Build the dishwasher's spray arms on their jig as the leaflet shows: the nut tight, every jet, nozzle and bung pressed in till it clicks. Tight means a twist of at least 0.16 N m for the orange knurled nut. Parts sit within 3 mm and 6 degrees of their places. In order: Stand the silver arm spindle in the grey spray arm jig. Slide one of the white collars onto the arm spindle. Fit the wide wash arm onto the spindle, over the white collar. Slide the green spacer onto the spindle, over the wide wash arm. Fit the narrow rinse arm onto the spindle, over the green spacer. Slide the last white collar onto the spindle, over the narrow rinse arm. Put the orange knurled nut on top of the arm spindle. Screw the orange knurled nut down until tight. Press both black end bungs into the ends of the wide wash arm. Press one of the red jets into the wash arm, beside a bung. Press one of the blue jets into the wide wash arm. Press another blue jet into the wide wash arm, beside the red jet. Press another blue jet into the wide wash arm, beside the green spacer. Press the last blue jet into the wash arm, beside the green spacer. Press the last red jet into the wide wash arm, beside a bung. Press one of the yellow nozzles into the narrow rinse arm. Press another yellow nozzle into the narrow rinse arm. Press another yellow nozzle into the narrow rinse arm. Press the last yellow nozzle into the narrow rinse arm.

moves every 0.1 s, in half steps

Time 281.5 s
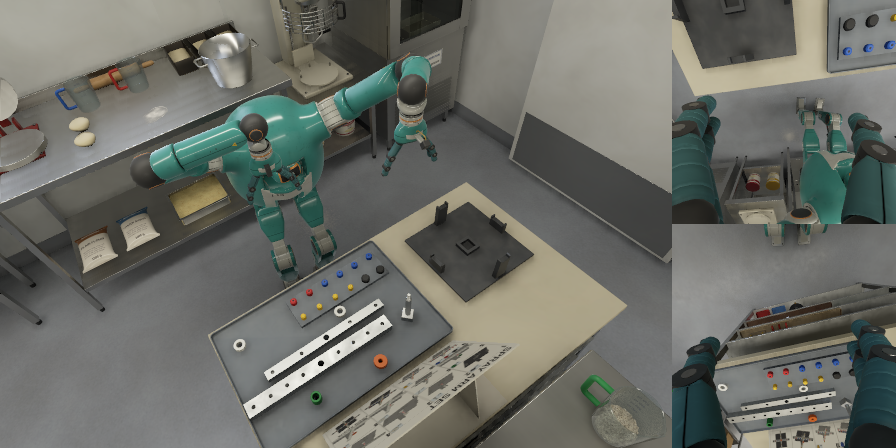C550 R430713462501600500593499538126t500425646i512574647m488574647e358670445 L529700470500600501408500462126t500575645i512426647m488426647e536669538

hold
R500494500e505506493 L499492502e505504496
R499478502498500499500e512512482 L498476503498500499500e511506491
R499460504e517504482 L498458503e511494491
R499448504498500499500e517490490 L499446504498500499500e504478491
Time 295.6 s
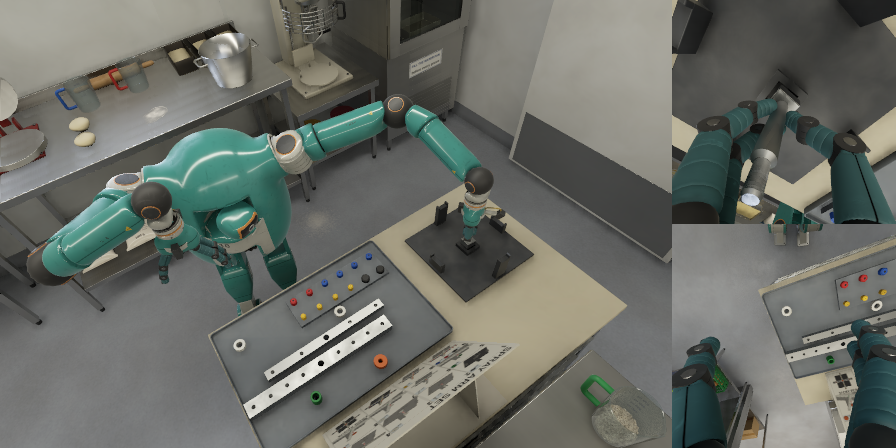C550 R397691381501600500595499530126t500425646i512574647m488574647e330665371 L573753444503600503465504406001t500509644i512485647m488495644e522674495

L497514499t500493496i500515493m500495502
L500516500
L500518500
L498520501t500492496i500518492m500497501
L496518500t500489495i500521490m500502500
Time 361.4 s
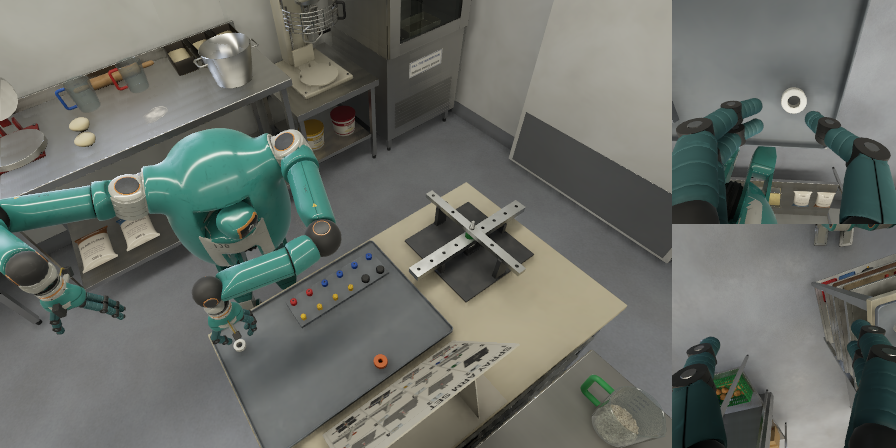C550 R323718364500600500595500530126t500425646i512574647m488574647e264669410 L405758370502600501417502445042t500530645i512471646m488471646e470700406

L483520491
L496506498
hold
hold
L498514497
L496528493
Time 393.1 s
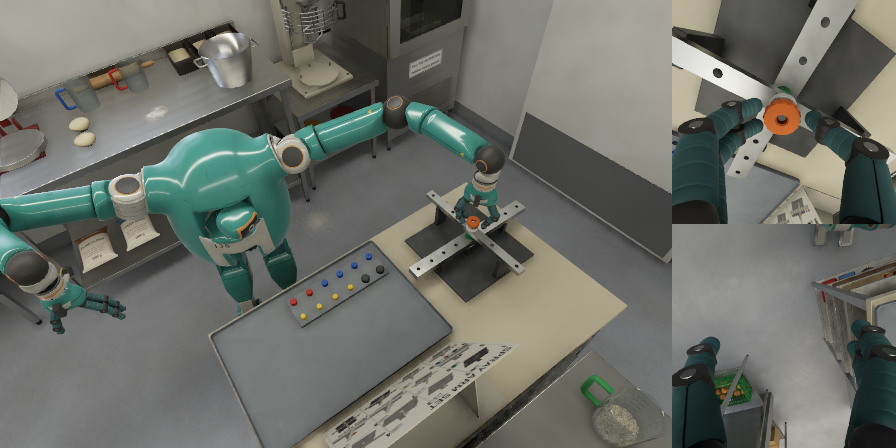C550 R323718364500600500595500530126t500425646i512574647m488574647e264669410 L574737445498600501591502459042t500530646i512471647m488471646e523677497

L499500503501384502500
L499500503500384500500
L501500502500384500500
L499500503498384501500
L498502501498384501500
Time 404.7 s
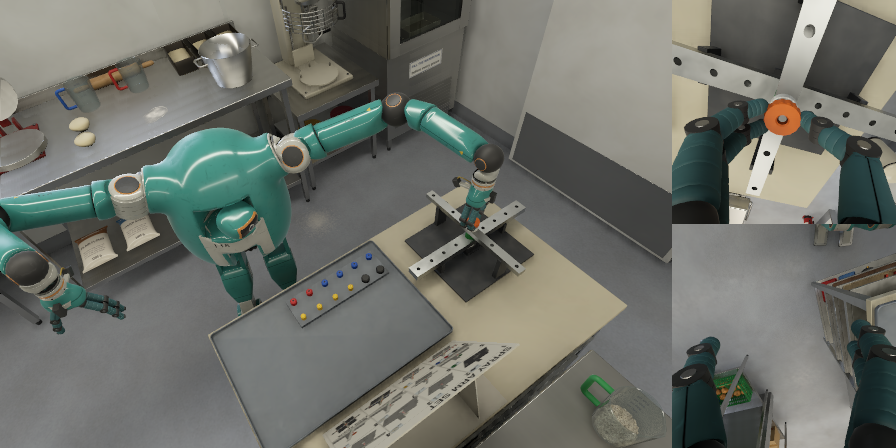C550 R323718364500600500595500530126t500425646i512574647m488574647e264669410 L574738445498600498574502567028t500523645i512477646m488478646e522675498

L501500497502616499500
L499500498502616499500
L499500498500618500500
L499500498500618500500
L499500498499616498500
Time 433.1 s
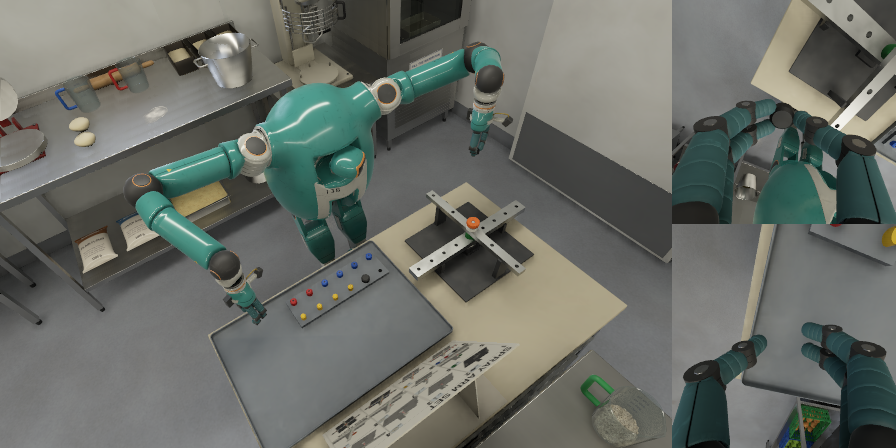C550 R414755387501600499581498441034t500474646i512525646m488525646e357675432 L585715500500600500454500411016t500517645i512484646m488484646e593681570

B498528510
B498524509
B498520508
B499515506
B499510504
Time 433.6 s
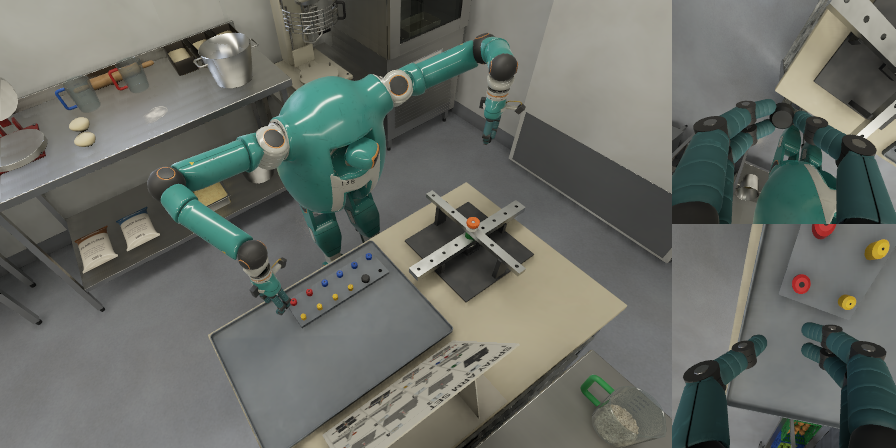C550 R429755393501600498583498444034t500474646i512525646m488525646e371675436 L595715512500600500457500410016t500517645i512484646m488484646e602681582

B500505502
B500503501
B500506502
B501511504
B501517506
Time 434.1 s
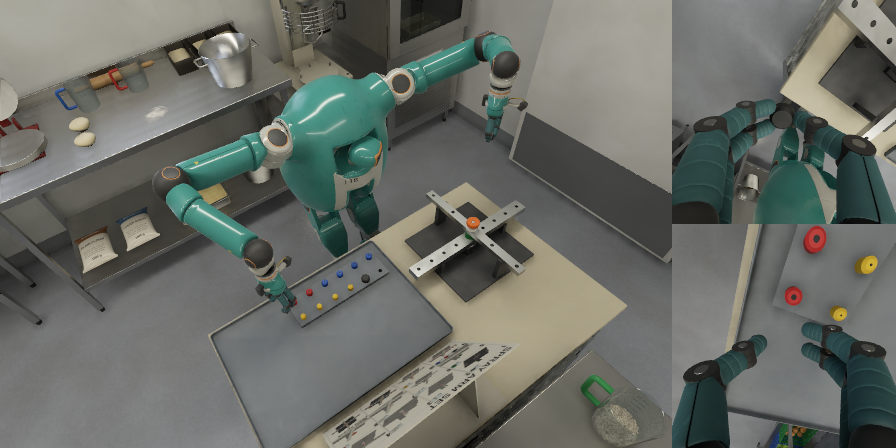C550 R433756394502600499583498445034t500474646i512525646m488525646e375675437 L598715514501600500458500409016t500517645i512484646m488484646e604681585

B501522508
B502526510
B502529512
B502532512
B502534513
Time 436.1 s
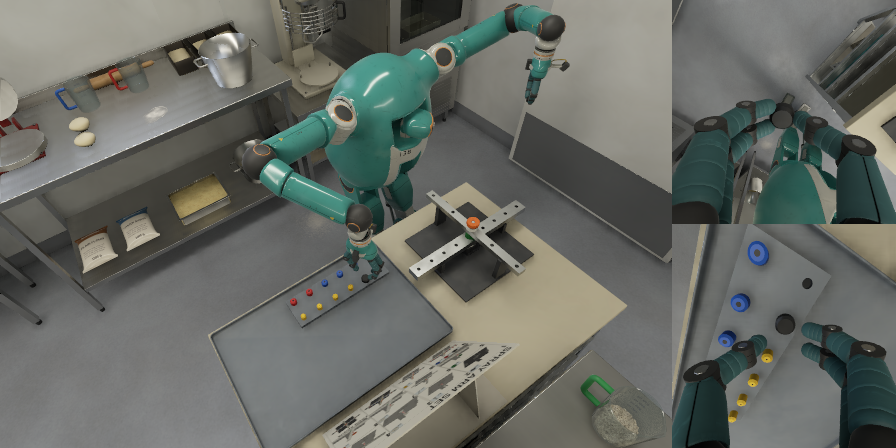C550 R493756417502600499590498456034t500474646i512525646m488525646e429675453 L641715559500600500470500405016t500517644i512484646m488484646e637681630

hold
hold
hold
hold
E490500
E468500
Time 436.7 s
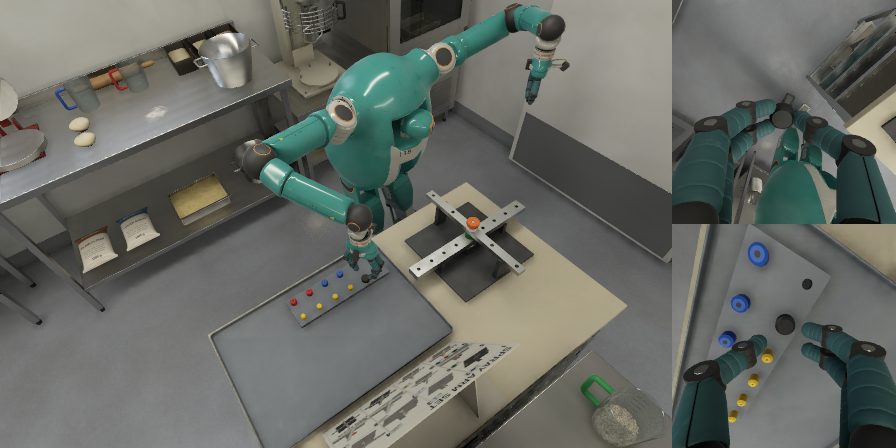C550 R493755418502600499590498456034t500474646i512525646m488525646e429675453 L641715559500600500470500405016t500517645i512484646m488484646e638681630

E438500
E406500
E378500
E358500
E349500
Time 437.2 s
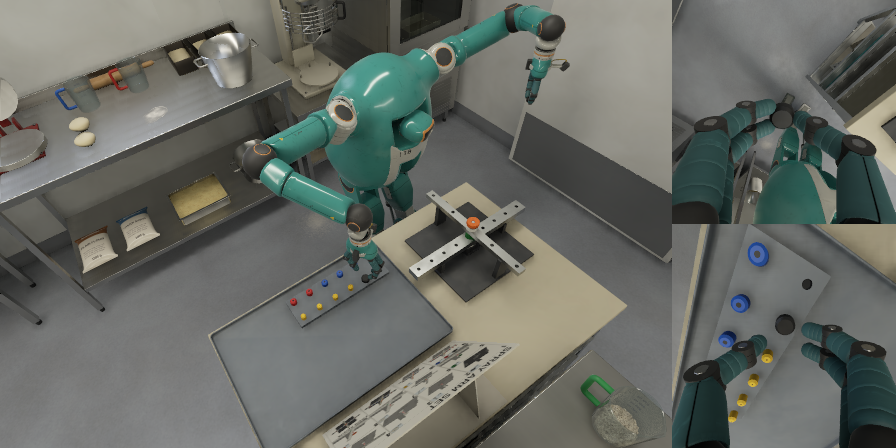C550 R493755418502600499590498456034t500474646i512525646m488525646e429675453 L641715559500600500470500405016t500517645i512484646m488484646e638681630

E350500
E361500
E382500
E412500
E447500
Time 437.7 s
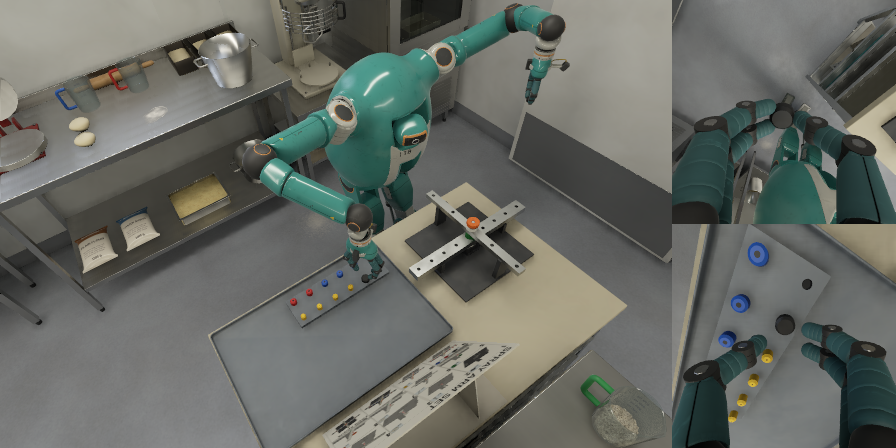C550 R493755418502600499590498456034t500474646i512525646m488525646e429675453 L641715559500600500470500405016t500517645i512484646m488484646e638681630

hold
hold
hold
hold
hold
hold
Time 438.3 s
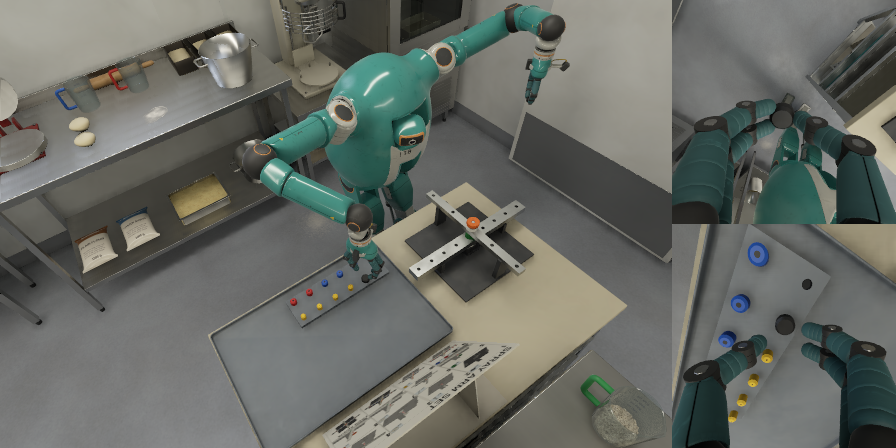C550 R493755418502600499590498456034t500474646i512525646m488525646e429675453 L641715559500600500470500405016t500517645i512484646m488484646e638681630

R500524500
R500544500
R500546500
R500534500
R500518502
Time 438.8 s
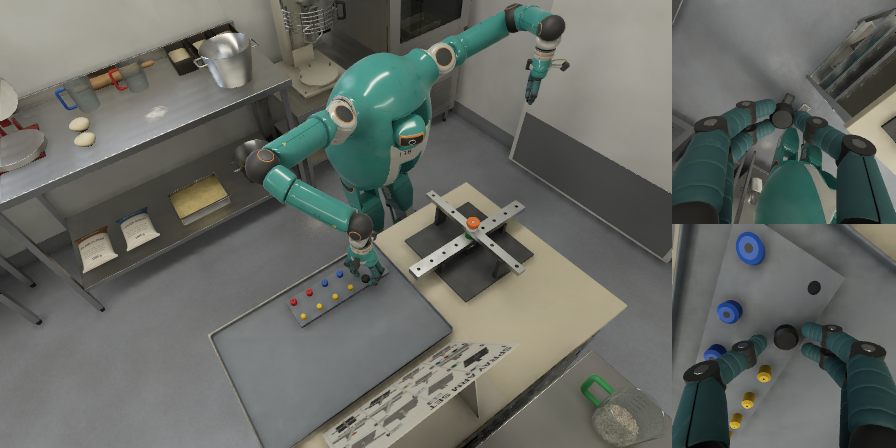C550 R494765418502600499590498456034t500474646i512525646m488525646e431678451 L641715559500600500470500405016t500517645i512484646m488484646e638681630

hold
R500500500
hold
Rt500504500i500496500m500496500
Rt500505500i500495500m500495500
Rt500505500
Rt500505500i500495500m500495500
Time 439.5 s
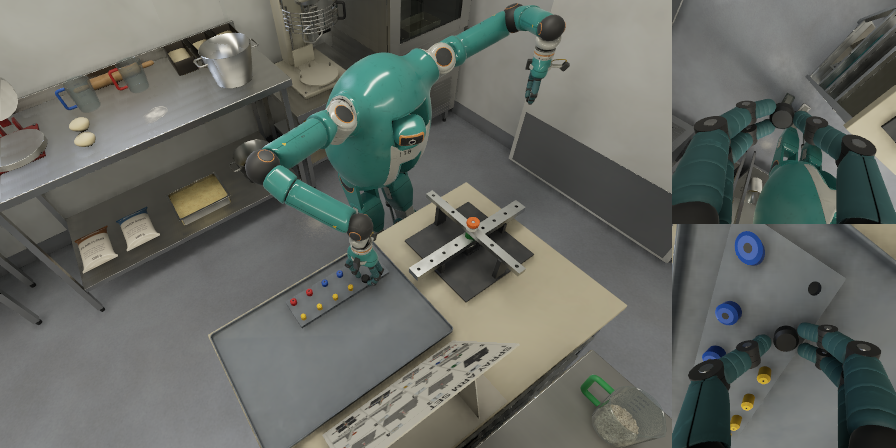C550 R494765418502600499590498456025t500479646i512521646m488521646e431678451 L641715559500600500470500405016t500517645i512484646m488484646e638681630

Rt500504500i500495500m500495500
Rt500501500i500499500m500499500
Rt500507497i500495498m500495498
Rt500515494i500489496m500490496
Rt500520492i500486495m500486495
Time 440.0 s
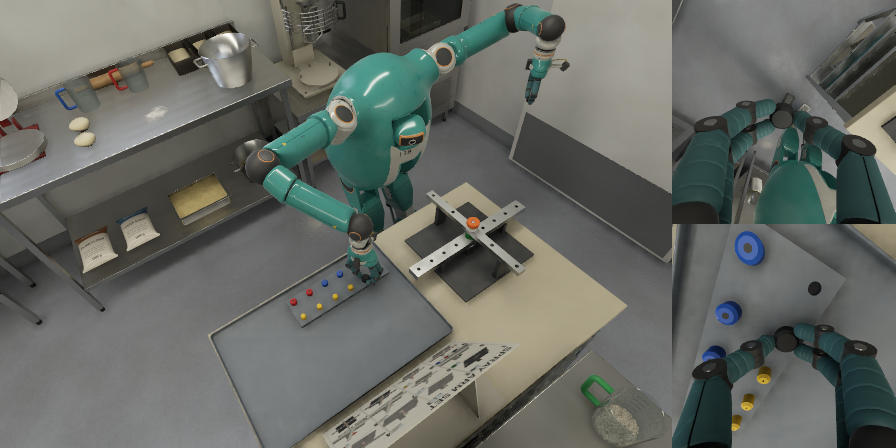C550 R494765418502600499590498456017t500483645i512518646m488517646e431678451 L641715559500600500470500405016t500517645i512484646m488484646e638681630

Rt500519492i500485495m500486495
Rt500517492
Rt500515493m500488496
Rt500514494i500486495m500489496
R500496500t500513495i500487496m500491497 L499498496
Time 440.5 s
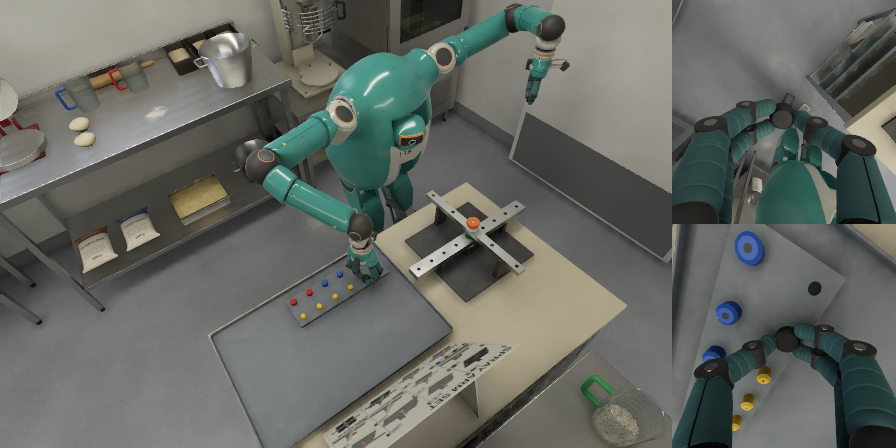C550 R494765418502600499590498456015t500484644i512518646m488516645e431678451 L641715559500600500470500405016t500517645i512484646m488484646e638681630

R502474500500502500500t500512495i500488496m500492497 L493492477500494500500e513504474
R510452499500504500500 L486492454500486500500e523504448
R533442498500512500500t500511495i500489496m500493497 L477508428502478500500e530506425
R555442497500524500500i500490496 L471528410502474502500e529506413
R571458499500530500500 L469540399502472502500e525504402
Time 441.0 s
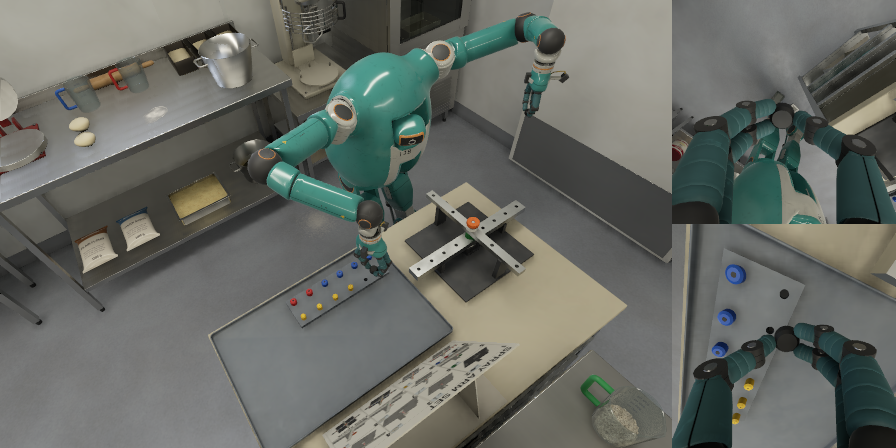C550 R502752417502600499583498445016t500484645i512518646m488517646e433677449 L635718541499600501487501401016t500517645i512484646m488484646e644682614

R577466498498532500500t500512495i500489496m500491497 L469538399500470500500e516500403
R579474500498532500500t500514494i500488496m500489497 L468538401500470500500e511508399
R579480500498532498500t500515493i500487495m500489496 L468538403500470500500
R577486498498530498500 L468538401500470500500
R573492497498528498500t500514494 L468536401500472500500
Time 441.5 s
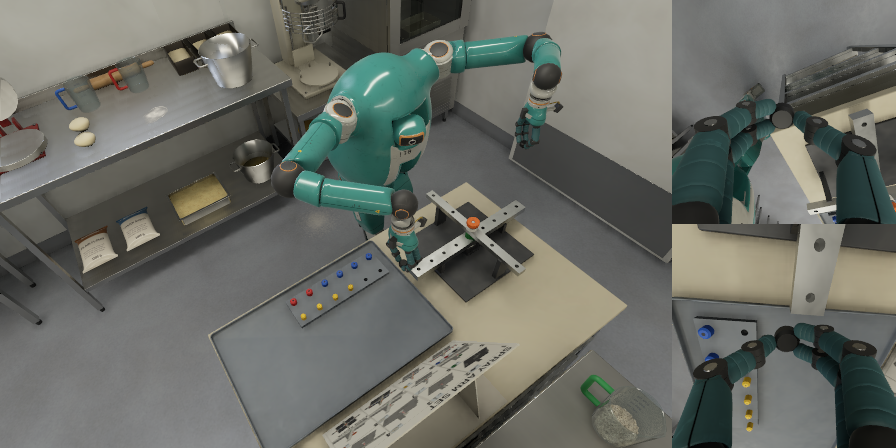C550 R524746417502600497563496423016t500484644i512518646m488517646e449681440 L627729514499600502516502401016t500517645i512484646m488484646e646686585

R557504499500524500500 L468538401500472500500
R536510499500516500500 L468538401500470500500
R516508500 L468538403500470500500
R504504501 L468538403500472500500
L468538403500472500500
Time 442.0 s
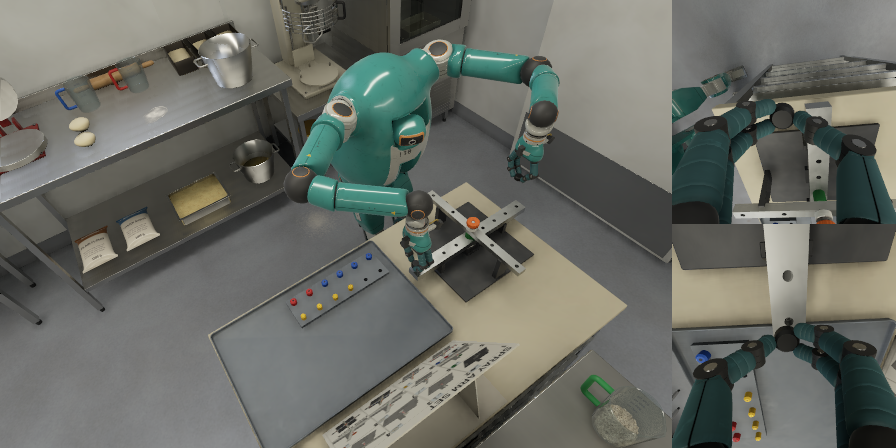C550 R530747417502600497556496417016t500484644i512518646m488517646e457684437 L618740487498600504542504410016t500517645i512484646m488484646e639692558

L470538405500472498500
L477536426500478498500t500488496i500509497
L484532452500486500500
L495518477498494500500
L499506494498498500500
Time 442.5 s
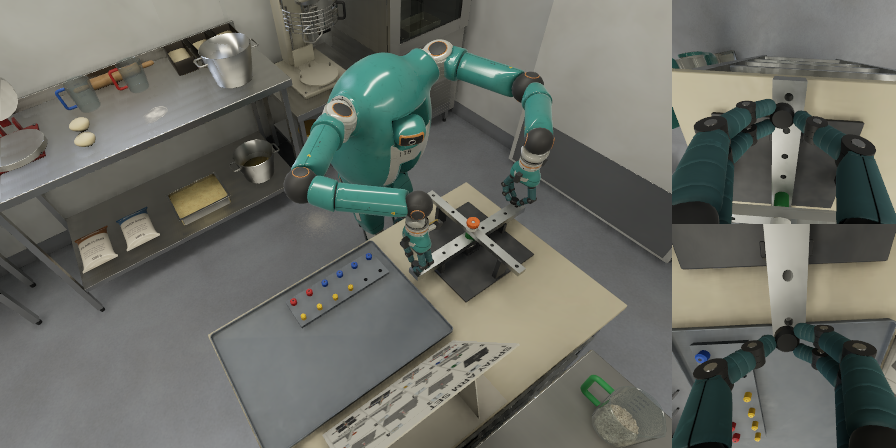C550 R530747417502600497556496417016t500484644i512518646m488517646e457684437 L614747472498600504555505417016t500518645i512484646m488484646e629695543

Lt500489496m500510497
Li500508497
L502500500498500500500t500490496m500509497
R508504501498500498500 L510506503496500498500i500507497
R516508504496500498500 L516510504495500495500
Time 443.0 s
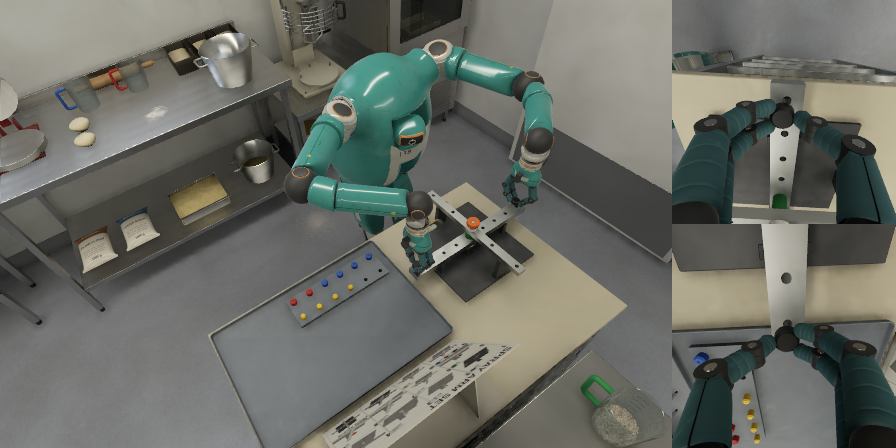C550 R532748417503600496556495417016t500484644i512518646m488517646e457684437 L615748473499600502556502417016t500518645i512484646m488484646e630696544

R514510504496500498500 L514512502495500495500i500507498
R508510501 L508512501
R502510500 L502512500
R500510500 L500510500
R500510500 L500510500
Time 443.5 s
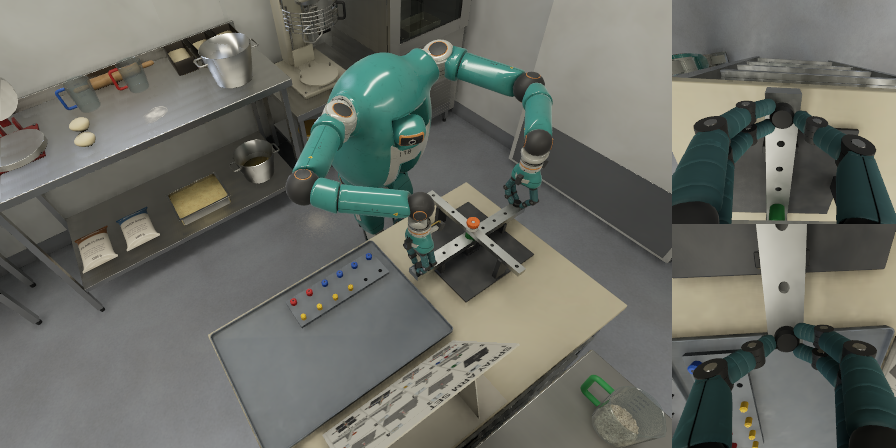C550 R533751418504600495556494417016t500484644i512518646m488517646e458685437 L617751473501600500556500417016t500518645i512484646m488484646e631697545

R500510500 L500510500
hold
hold
Rt500515493i500486494m500488496 L500506500
R500506500
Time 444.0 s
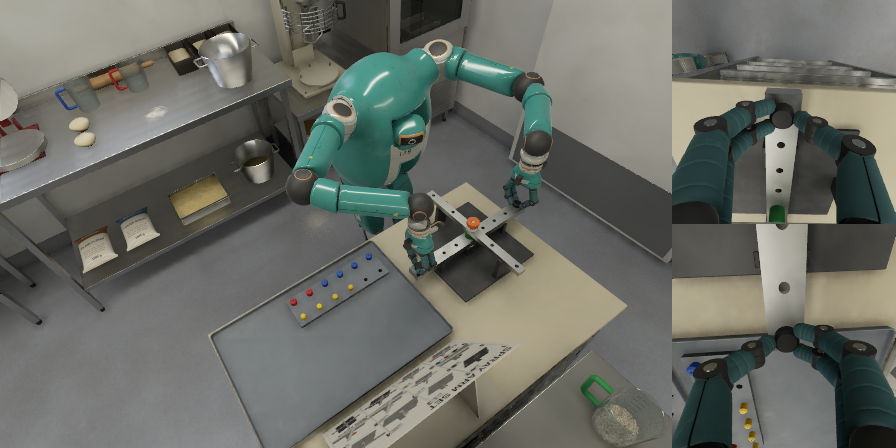C550 R533751418504600495556493417016t500484644i512517645m488517645e458686437 L617752473501600500556500417016t500517645i512484646m488484646e631698545

Rt500519491i500483493m500485495 Lt500487495i500510496m500512495
Rt500528485i500476490m500478491 Lt500478490i500518493m500519492
R500508500t500529484i500475489m500477490 L500508500t500473485i500522490m500523489
R500514500 L500514500t500472485m500523489
R500520500 L500520500t500471485i500522490m500524489
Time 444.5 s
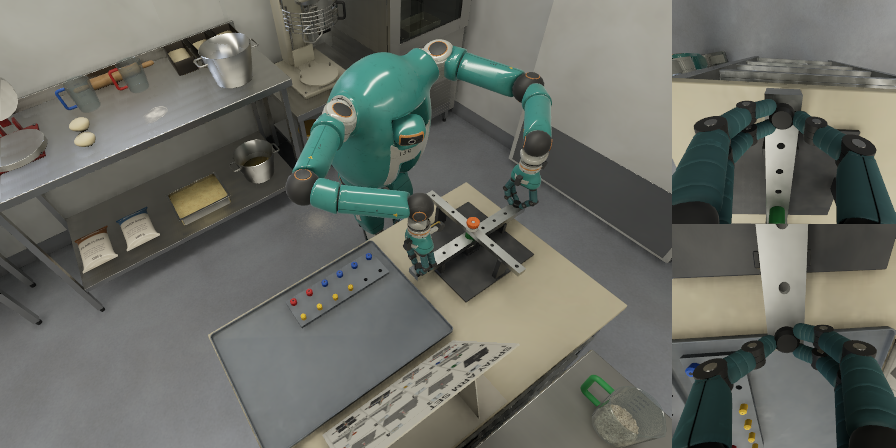C550 R533752418504600494556493417015t500485644i512517645m488516645e458686437 L617752473501600500556499417015t500516644i512485646m488484646e631698545

R500524500 L500524500t500471484i500524489m500525488
R500526500 L500526500t500470484
R500528500e504502499 L500528498
Rt500529484i500476490 L502526498t500470483m500524489
R500524498
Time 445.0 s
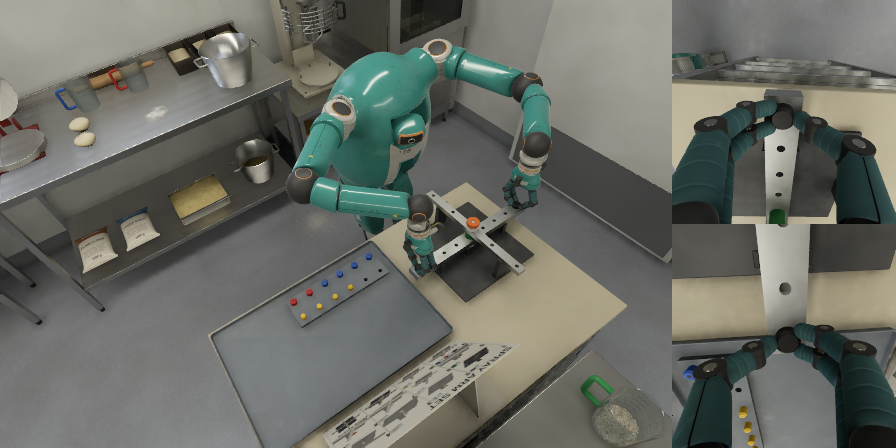C550 R533753418504600494555493417015t500486643i512518646m488517645e458685437 L617753473501600499556499417014t500517644i512485645m488485645e631699545

R500522498 L500524498
R500512498 L500512498
R500500498 L500500498
R500494498 L500494500
R500490500498500500500 L500490500
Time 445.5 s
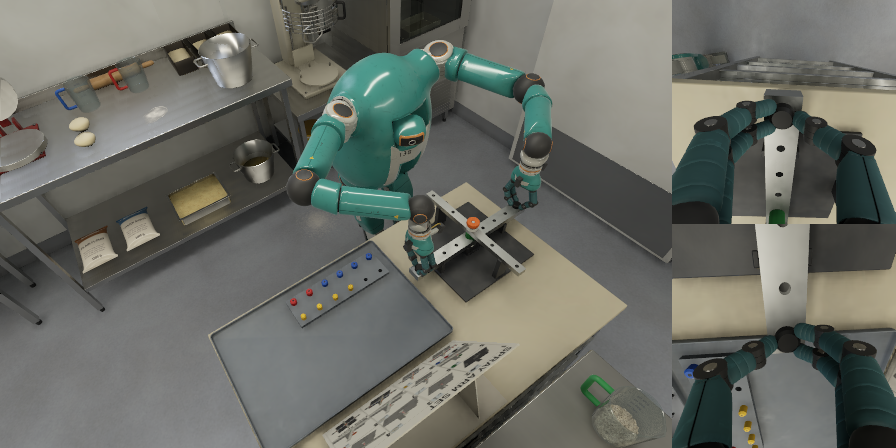C550 R533753418503600495556494417015t500485643i512518646m488517645e458685437 L617753473500600501556500417015t500516644i512485646m488484646e631699545

hold
hold
hold
hold
R500504500t500522489i500481492m500482493 L500504500t500476488i500519492m500519492
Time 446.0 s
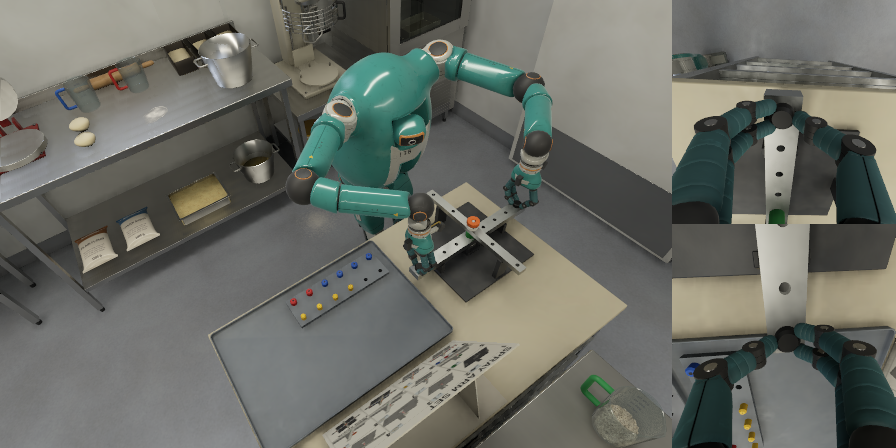C550 R533752418504600494556493417015t500486643i512518646m488517646e458685437 L617752473501600500556500417015t500516644i512485646m488484646e631698545

R500506500t500508497i500493498m500494498 L500506500t500492497i500507498m500507498
Rt500499500i500501500m500501500 Lt500501500i500499500m500499500
R500500500t500499500i500502500m500502500 Lt500502500i500498500m500498500
R502492498 L498494504
R502488496 L498488504
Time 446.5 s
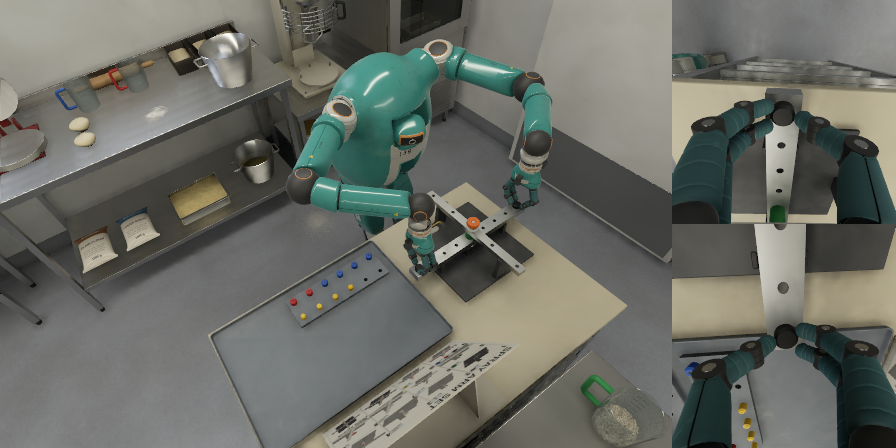C550 R533751417504600494555493417019t500483644i512520646m488519646e458685437 L616751473501600500556499417020t500519644i512482646m488482646e631698545

R502488496t500499500 L498488502i500499500m500499500
R500490498t500497500 L500492500t500501500i500498500m500498500
Rt500496501 L500496500t500502501
Rm500501500 Lt500502501i500498500
Rt500497501 Lt500502501m500499500
Rm500501501
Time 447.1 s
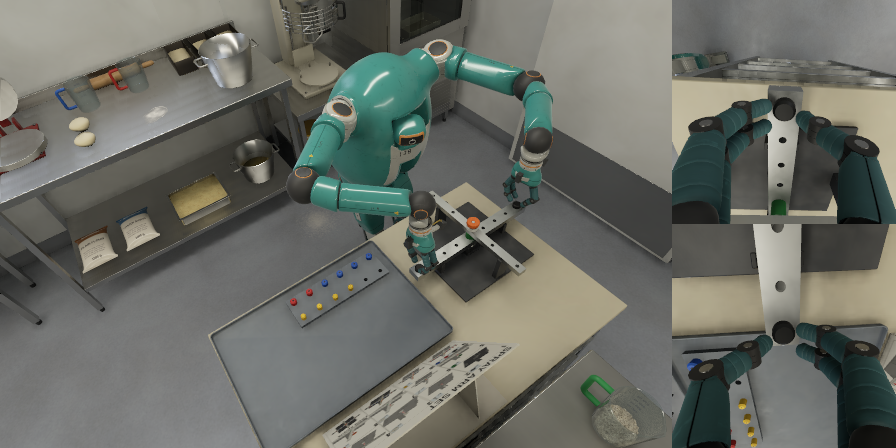C550 R534749417504600494556493417024t500479645i512520646m488520646e458684437 L616749473501600500556500417024t500521645i512480646m488480646e631696545

hold
Ri500501500
hold
L500502498
hold
L500502500
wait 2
Rt500504500i500496500m500495500 Lt500495500i500504500m500504500
hold
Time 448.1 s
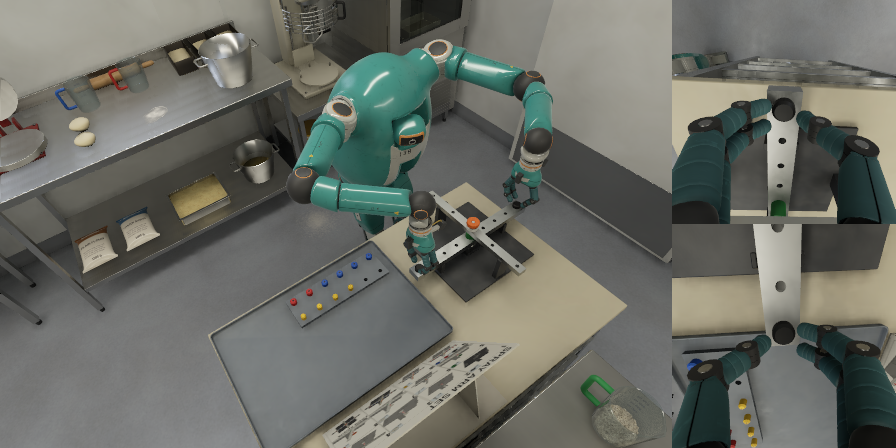C550 R534749417504600494556493417024t500479645i512520646m488520647e458684437 L616749473501600500556500417023t500520645i512480646m488480646e631697545

Ri500496501m500495500 Lt500495500i500504500m500504500
Rt500504500i500496500m500494499 Lt500495500i500504500m500504500
Rt500504501i500495500m500495500 Lt500495500i500504500m500504500
Ri500494500m500495500 Lt500495500i500504500m500504500
Rt500504500i500495500 Li500504500m500504500
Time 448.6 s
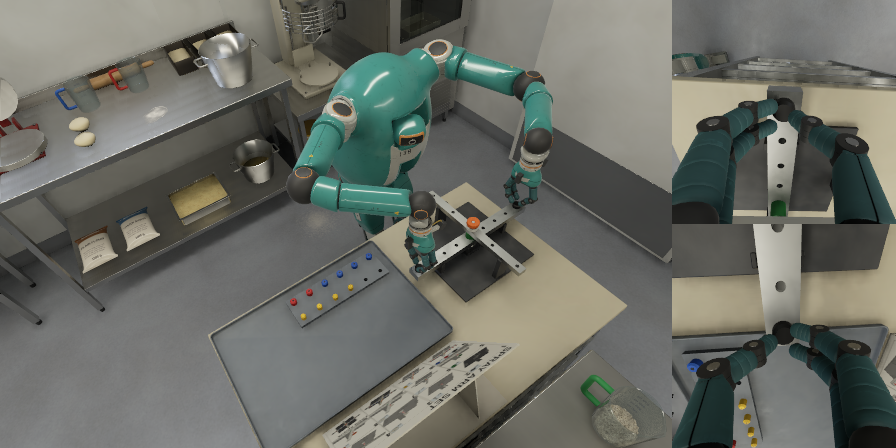C550 R534749417504600494556493417010t500485646i512513647m488512647e458684437 L616749473501600500556500417009t500512645i512486646m488486646e631697545

Rt500504499i500497499m500497499 Lt500499500i500501500m500501500
Rt500512495i500492496m500491496 Lt500494498i500504499m500504499
Rt500503499i500497499m500497499 Lt500499500i500502500m500502500
R500502500t500507497i500494498m500494498 L500502500t500495498i500504499m500504499
R500506500t500496502i500503502m500504502 L500506500
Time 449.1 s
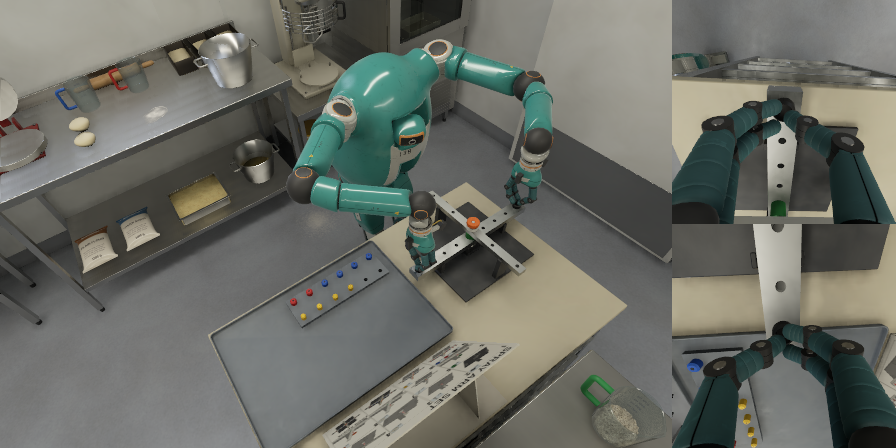C550 R534749417504600494556493417000t500493643i512507645m488505645e458684437 L616750473501600500556500417001t500508645i512490646m488490646e631697545

R500510500t500496502i500503502 L500512500t500502501i500500501m500500501
R500512500 L500514500t500504502
R500514500t500495503 L500516500t500505502
Rm500503501
R500510498t500494503i500503501 L500512500i500496502m500496502
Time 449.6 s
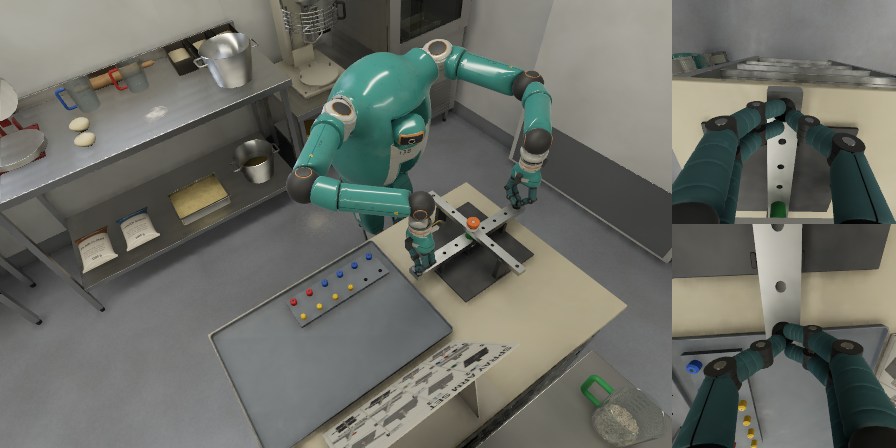C550 R533749417504600494555493417000t500493643i512508646m488508646e458684437 L616750473501600500556499417000t500510645i512494645m488494645e631697545

R500506498t500493504 L500506500i500495503
R500502500t500492504i500503502 L500502498m500494503
R500502500t500492504 Li500494503
Rt500492503i500500501 Li500494503m500494503
Rt500492503i500499499 Lt500499500i500494503
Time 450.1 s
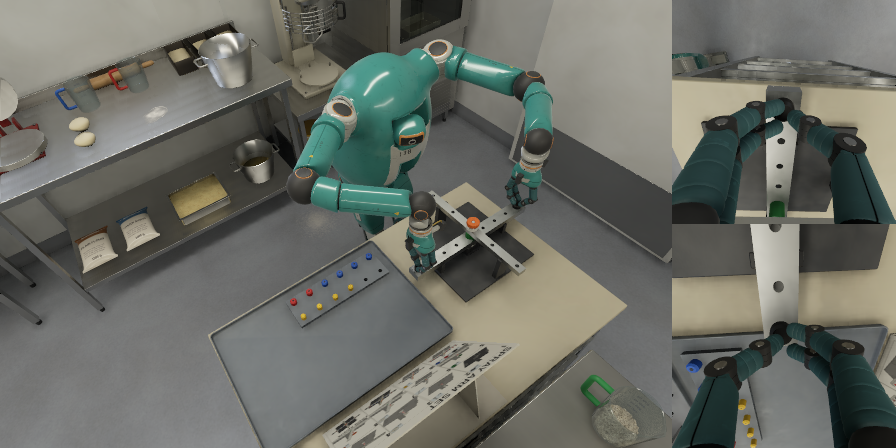C550 R534749417504600494555493417002t500491645i512511648m488510646e458684437 L616750473501600500556500417003t500512646i512492646m488492646e631697545

Rt500492503 Lm500494502
R500504502t500487502i500505499m500505500 L500504502t500504500i500488502m500488502
R500500502t500478501i500512500m500512500 L498500502t500513500i500477501m500478501
R494490501t500477501 L499488506t500517500i500470500m500471500
R480470497t500493499 L506462519i500484499m500486499
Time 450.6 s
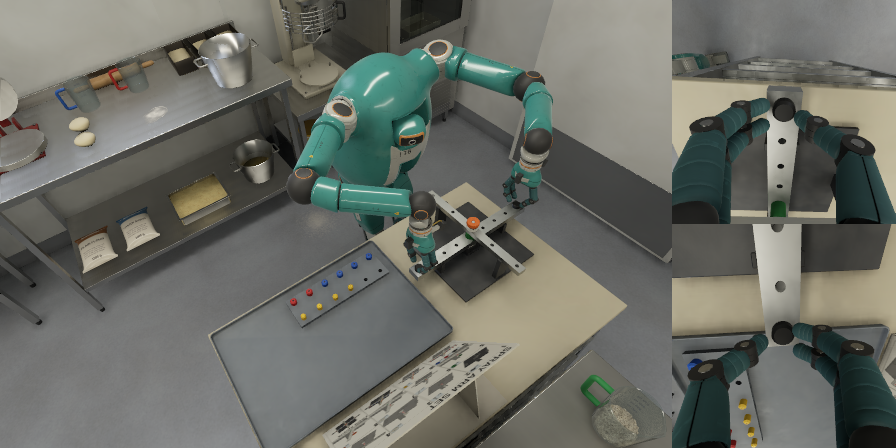C550 R533748417504600494556493417029t500472647i512518647m488518646e458684437 L616749473501600500556500417031t500522646i512473648m488473648e631696546

R461464493t500504499 L511448540i500497499m500498499
R433484489t500508499 L519456569i500505499
R411506487502500500500 L526466592m500504499
R403514485 L529470601
R401512485502500502500 L529468601
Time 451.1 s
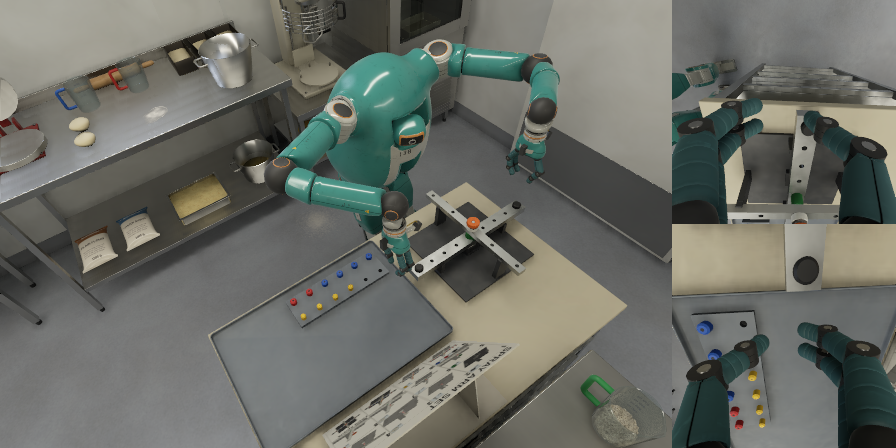C550 R514745413504600494556493417028t500477646i512521647m488522646e442679444 L622737493501600499556499417040t500529646i512471647m488471646e641691564

R401512485 L531468603
R401514483 L531470601
R403512484502500500500 L529470601502500502500
R401512483 L529470601
R401512485 L529470601
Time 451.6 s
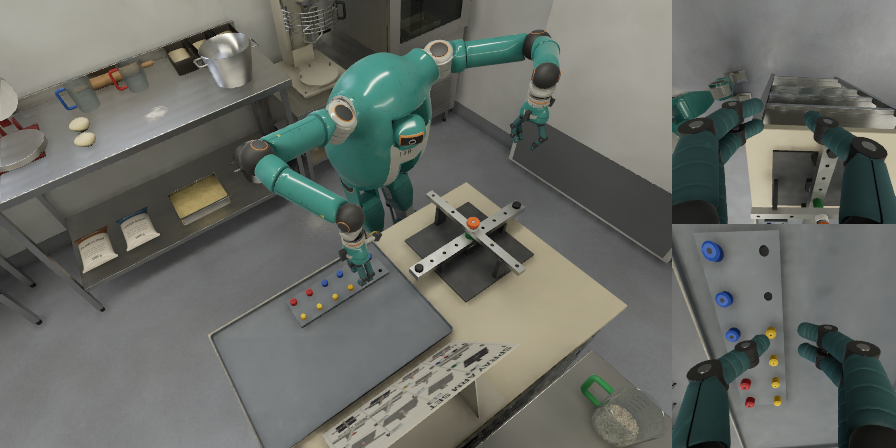C550 R487748409503600495556494417028t500477646i512522647m488522646e427673456 L630728521501600499556499417040t500529646i512471646m488472646e647685592

R401512485 L529470601
R401512483 L531468601
R401514483502500502500 L531468601
R403512485 L529470601
R403512485502500500500 L528474592
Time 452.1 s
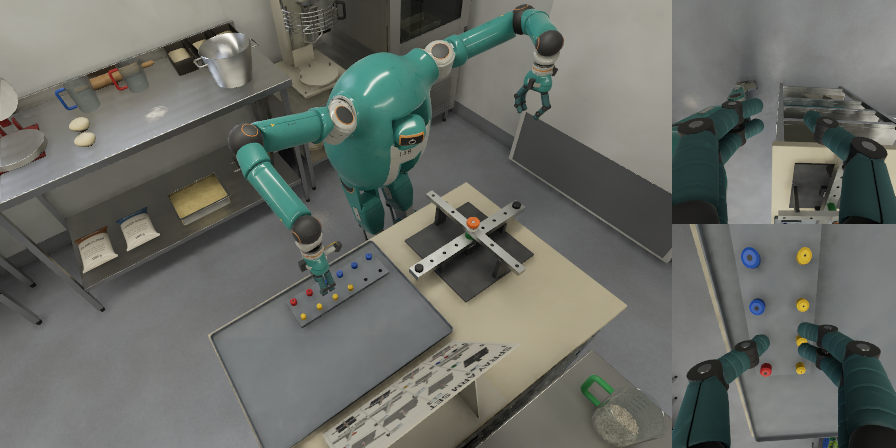C550 R460752404503600496556495417028t500477646i512522647m488522646e420667466 L638719549501600500556499417040t500529646i512471646m488472646e640676622

R403512483e488496519 L521486571
R411514485e488502513 L514500546
R437518488 L508504519
R459518493 L503500504
R482514498
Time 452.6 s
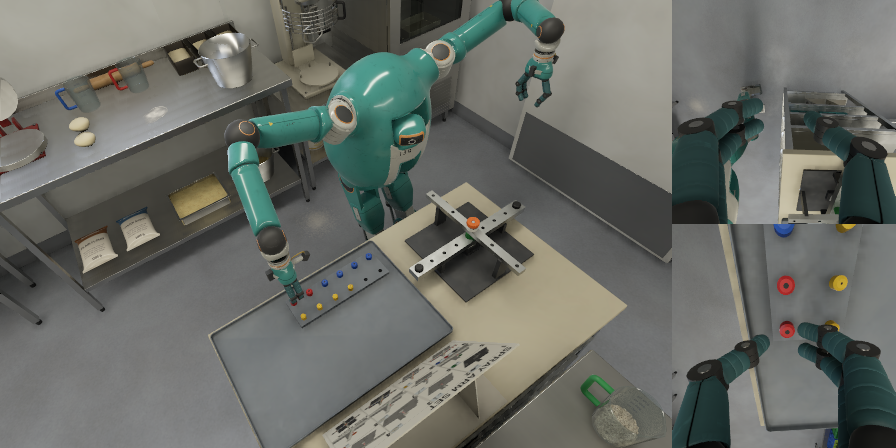C550 R439756401503600497556496417028t500477646i512522647m488522646e417666468 L641718560500600500555500417040t500529646i512471646m488472646e633672633

hold
hold
R502512496
R503524492
R503530492
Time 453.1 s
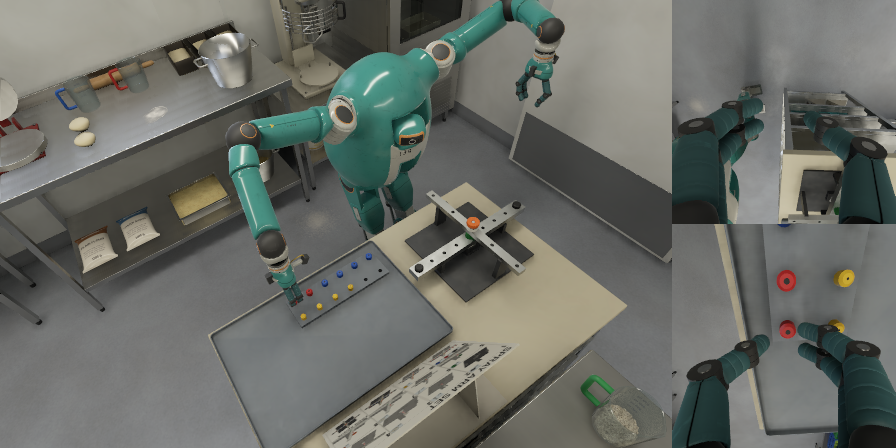C550 R439759400503600497556496417028t500477646i512522647m488522646e418667467 L641718560500600500556500417040t500529646i512471646m488472646e634672633

R502528496
R500524500
R500518502
R500510502
hold
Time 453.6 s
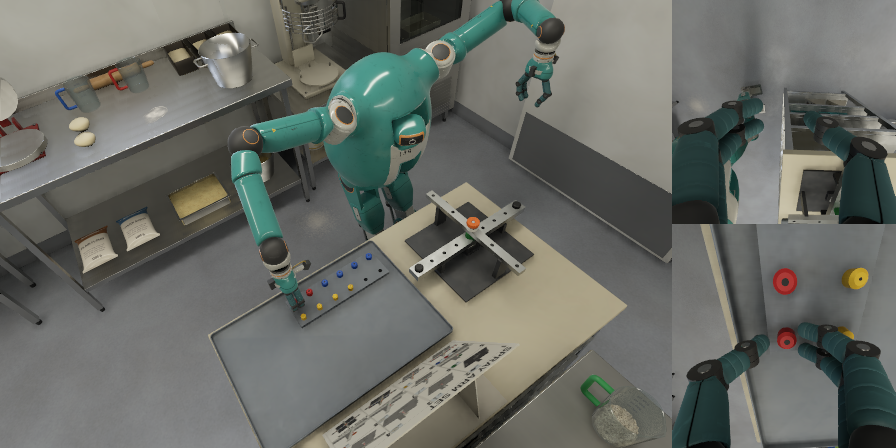C550 R439764400502600497556496417028t500477646i512522647m488522646e419669465 L641718560500600500556500417040t500529646i512471646m488472646e634672632

hold
Rt500505500i500495500m500496500
Rt500506500m500495500
Ri500495500
Rt500506500i500495500m500495500
Ri500495500m500495500
